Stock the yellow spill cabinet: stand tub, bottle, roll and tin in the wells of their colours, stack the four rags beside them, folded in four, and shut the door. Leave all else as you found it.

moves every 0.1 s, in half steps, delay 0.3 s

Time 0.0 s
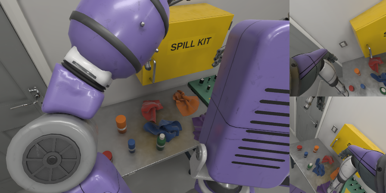C544 R570570352500600500433500575096t515488623i521606624m504606625r487607622e644570339 L493555345500600500567500425096t515512623i521394624m504394625r487393622e472550277

hold
B496500497
B486500488
B473501476
B459501464
B448502455
B439503447
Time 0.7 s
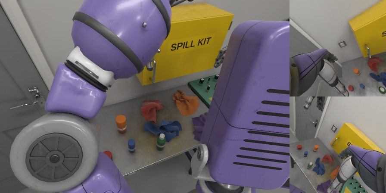C544 R575570349500600500436500577096t515488623i521606624m504606625r487607622e650570332 L497556345501600500564499423096t515512623i521394624m504394625r487393622e476550276

B434504443
B433504442
B436503444
B443503449
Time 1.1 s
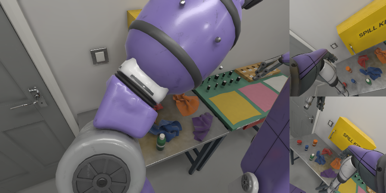C544 R602570326500600500447500585096t515488623i521606624m504606625r487607622e673570300 L525555333500600500553500415096t515512623i521394624m504394625r487393622e492550269

B451502457
B463502467
B475501478
hold
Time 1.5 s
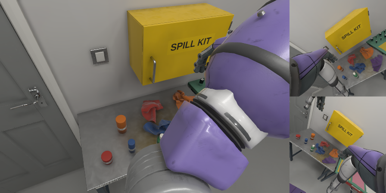C544 R626570299499600501460499592096t515488623i521606624m504606625r487607622e692570264 L550555317500600500540500408096t515512623i521394624m504394625r487393622e509550260

hold
hold
hold
hold
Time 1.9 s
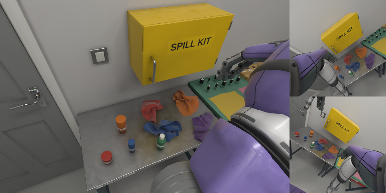C544 R631569290500600501464499593096t515488623i521606624m504606625r487607622e696570253 L556555312500600500536500407096t515512623i521394624m504394625r487393622e513550256

hold
hold
hold
hold
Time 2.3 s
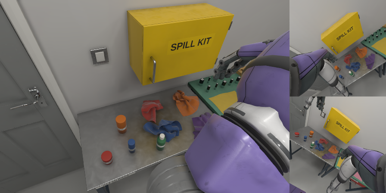C544 R631570292500600500464500593096t515488623i521606624m504606625r487607622e695570254 L556555313500600500536500407096t515512623i521394624m504394625r487393622e512550257

hold
hold
L498500501
L493504507502498496500
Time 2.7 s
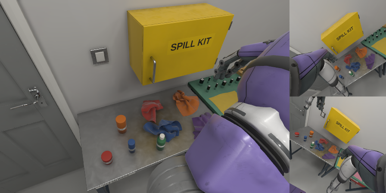C544 R631570292500600500464500593096t515488623i521606624m504606625r487607622e695570254 L556555313500600500536500407096t515512623i521394624m504394625r487393622e512550257

L485508517504496492500
L474514530508492487500
L462522540511488481500e457536515
L450530551515484476500e443550516
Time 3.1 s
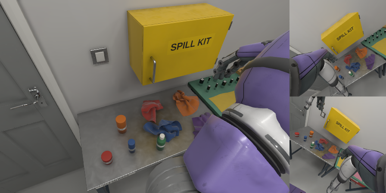C544 R631570292500600500464500593096t515488623i521606624m504606625r487607622e695570254 L555556315503600501537500407096t515512623i521394624m504394625r487393622e511551257

L438536559519482471500e435560515
L425544565521478467500e425572510
L415550564523474463500e421584505
L404558562525470459500e417594495
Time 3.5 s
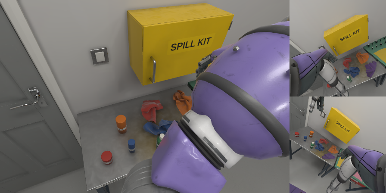C544 R631570292500600500464500593096t515488623i521606624m504606625r487607622e695570254 L546561325518598512547502412096t515512623i521394624m504394625r487393622e500560260

L394568557527466458500e417604484
L385574548530464458500e418612471
L380580537529462461500e423614458
L376582523531460464500e430612439
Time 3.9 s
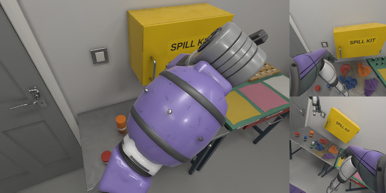C544 R631570292500600500464500593096t515488623i521606624m504606625r487607622e695570254 L530571338537587531562501422096t515512623i521394624m504394625r487393622e488573260

L379584507531462467500e439606428
L386578488532464472500e448598415
L397574473530468477500e459586410
L407570459529472483500
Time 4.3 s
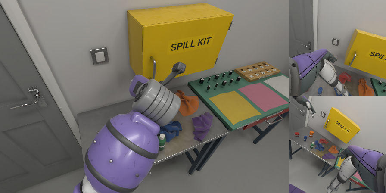C544 R631570292500600500464500593096t515488623i521606624m504606625r487607622e696570254 L503588346546563563583496444096t515512623i521394624m504394625r487393622e469601248

L425562449528476488500
L444552446523482492500
L463546445521488495500
L478538445518494498500e497514413
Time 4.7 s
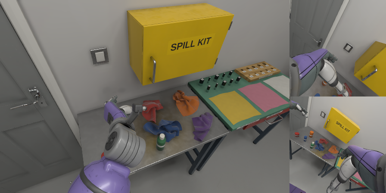C544 R631570292500600500464500593096t515488623i521606624m504606625r487607622e695570254 L483602339538542582592494460096t515512623i521394624m504394625r487393622e462616228

L490534449514498500500e500506421
L500526454510500501500e501496434
L509522463507504500500
L513516469506504501500
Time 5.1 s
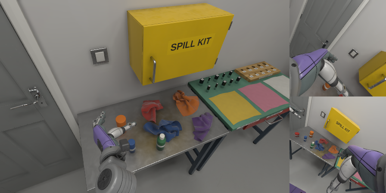C544 R631570292500600500464500593096t515488623i521606624m504606625r487607622e695569254 L478609328534530589594497465096t515512623i521394624m504394625r487393622e461619210

L513514477504504502500
L509510484501504502500
L506506491
hold
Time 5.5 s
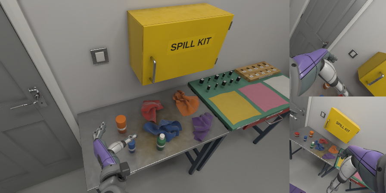C544 R631570292500600500464500593096t515488623i521606624m504606625r487607622e695570254 L480613321536526590593500463096t515512623i521394624m504394625r487393622e461617201

hold
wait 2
R503502505499504503500
R508502512499508506500
R515504522498512511500
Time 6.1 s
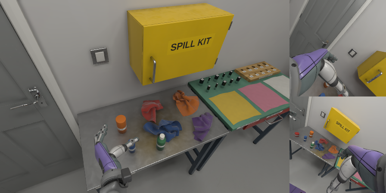C544 R631570292500600500464500593096t515488623i521606624m504606625r487607622e695570254 L481614320537526589592500462096t515512623i521394624m504394625r487393622e461616199

R520508530496516515500
R523512538495522518500e514528510
R526516545493528522500e515534512
R529520553493532526500e515542519
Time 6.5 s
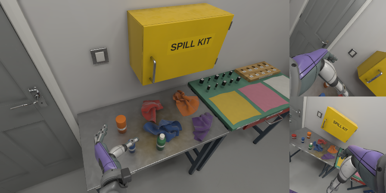C544 R633571296493600499471499596096t515488623i521606624m504606625r487607622e697573256 L481613320537526589592500462096t515512623i521394624m504394625r487393622e461616199

R531528564490534528500e515550526
R531534571488536529500e513552530
R527542576487540531500e510556537
R521550582487542531500e506560544
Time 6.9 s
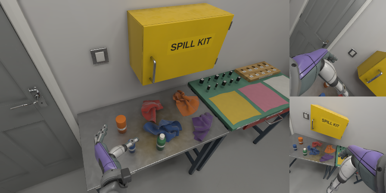C544 R638575306474597497492501600096t515488623i521606624m504606625r487607622e700581260 L481614320537526589592500462096t515512623i521394624m504394625r487393622e461616199

R513558588484542530500e500560550
R502566593481544529500
R489570594482544527500e486558565
R473576596482544524500e475562570
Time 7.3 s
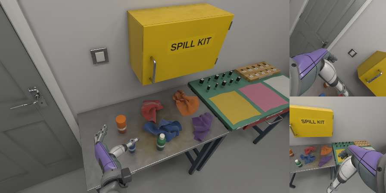C544 R642584323452588497519513597096t515488623i521606624m504606625r487607622e701594269 L481613320537526589592500462096t515512623i521394624m504394625r487393622e461616199

R457576594485540520500e468554574 Le499500498
R439576592485540517500e460546577
R422572589488538515500e450536580
R408566579492536510500e439532582
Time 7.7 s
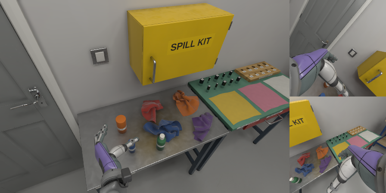C544 R637598342437578503542531585096t515488623i521606624m504606625r487607622e697606283 L481613320537526589592500462096t515512623i521394624m504394625r487393622e461616199

R395560570497536507500e433520579
R384550564505534504500e423510579
R380538554511532502500e418498572
R377532547515530504500e418492565
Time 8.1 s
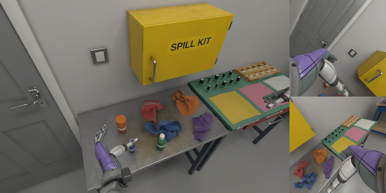C544 R619612360433573515560541569096t515488623i521606624m504606625r487607622e685612300 L481613320537526589592500462096t515512623i521394624m504394625r487393622e461616199

R376520538521528505500e414476558
R380512530526526507500e417470549
R383504523532522508500e417464541
R389500517536518510500e419462533
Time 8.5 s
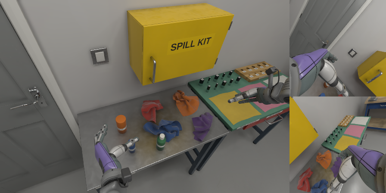C544 R594619371437569535572536559096t515488623i521606624m504606625r487607622e668610313 L481614320537526589592500462096t515512623i521394624m504394625r487393622e461616199

R397492512538514510500e423456525
R404488504539510512500e426454519
R415486499539506512500e428454512
R423482496539502512500e434450506
